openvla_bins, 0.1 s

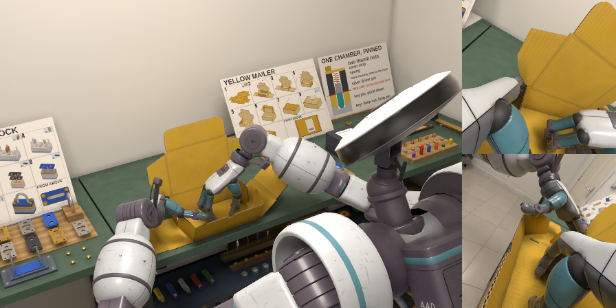R -26 183 1743, 5 89 45, -95 18 -25, 39, tips 21 28 153, 29 86 154, 6 88 154. L -118 167 1693, 82 19 54, 52 13 -84, 119, tips 21 43 131, 31 -163 127, 5 -162 128. Base. Camera 1849, -5 -89 -45

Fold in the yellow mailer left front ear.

128 128 128 128 128 128 76 128 128 128 128 128 128 128 128 128 129 129 128 128 128 128 255 128 128 128 128 128 128 128 128 128 128 128 128
